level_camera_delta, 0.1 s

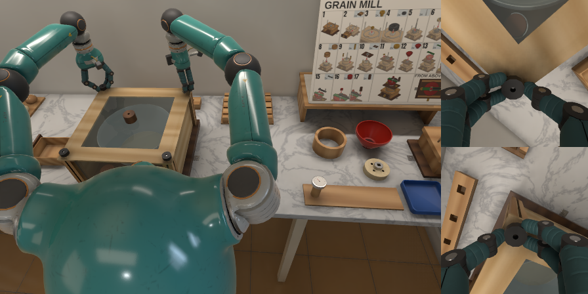R -165 600 833, 0 100 -1, 40 -1 -92, 18, tips 0 -18 145, 12 16 147, -12 17 146. L -484 600 861, 0 100 0, -76 0 -66, 18, tips 0 18 145, 12 -17 146, -12 -17 146. Base. Camera 1667, -5 75 66, 100 6 0

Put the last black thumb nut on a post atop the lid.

R500500501500545500485t500514494i500487495m500491497 L500500501500545500485t500488496i500508497m500510497 B500500500
